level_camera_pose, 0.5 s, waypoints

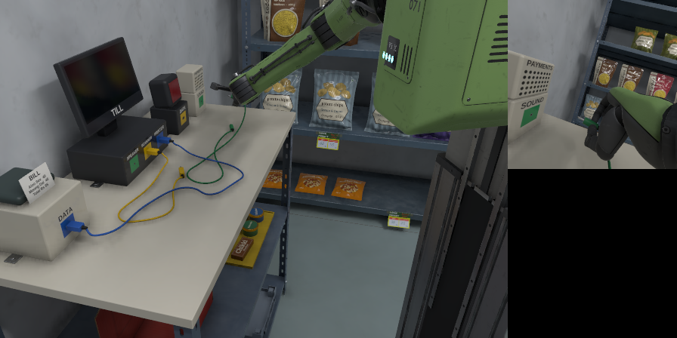R -54 485 1315, -21 81 54, 26 -49 83, 0, tips 18 37 106, 18 57 108, 7 45 63, -10 43 56. Base. Camera 539, 0 49 87, 100 0 0
R486621579479581554526451583000t500500500i500500500m500500500r500500500 B500500500

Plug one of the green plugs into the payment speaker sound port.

R482623580479584550521454586000t504527479i507472476m500499501r500499500
